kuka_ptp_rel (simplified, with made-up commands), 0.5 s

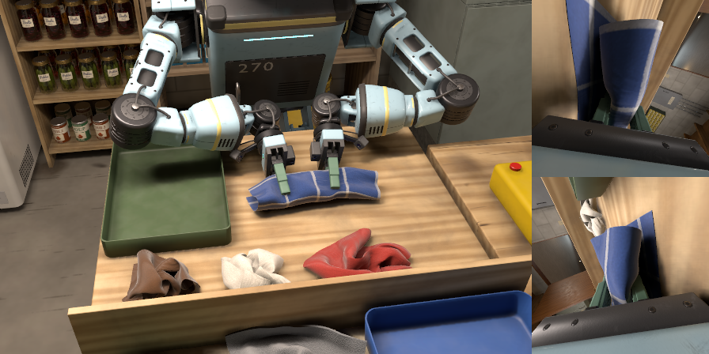R joints 105 23 -107 126 -1 -97 15, 508 -41 35, 93 9 -36, -36 0 -93, 28. L joints 97 31 -98 130 -5 -93 6, 504 71 35, 92 -11 -38, 38 1 92, 28. Torso joints 368. Base. Camera 1441 -201 832, -78 10 -62, 14 99 -1

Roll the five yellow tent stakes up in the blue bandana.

R: GRIP(23.2)
L: PTP_REL {A1 0.24, A2 -0.16, A3 0.65, A4 1.71, A5 0.83, A6 -1.80, A7 -0.59}
L: GRIP(45.9)
